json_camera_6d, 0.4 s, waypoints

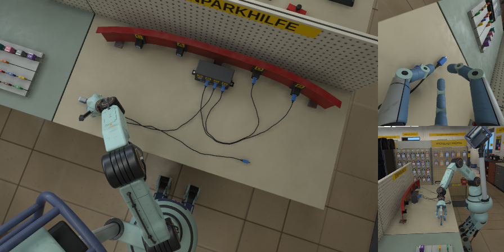R -471 -108 1168, -68 -16 72, -2 -97 -23, 31, tips 0 -23 146, 20 11 146, -20 12 147. Base. Camera 1193, 0 -13 -99
{"arm": {"position": [-0.471, -0.108, 1.168], "rotation": [-0.737, 0.170, -0.654, -0.018, -0.972, -0.232], "gripper": 0.031, "thumb": [0.000, -0.023, 0.146], "index": [0.020, 0.011, 0.146], "middle": [-0.020, 0.012, 0.147]}, "base": [0.000, 0.000, 0.000]}

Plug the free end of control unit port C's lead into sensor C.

{"arm": {"position": [-0.510, -0.120, 1.197], "rotation": [-0.736, 0.169, -0.655, -0.016, -0.972, -0.233], "gripper": 0.031, "thumb": [0.000, -0.023, 0.146], "index": [0.019, 0.011, 0.147], "middle": [-0.020, 0.012, 0.147]}, "base": [0.000, 0.000, 0.000]}
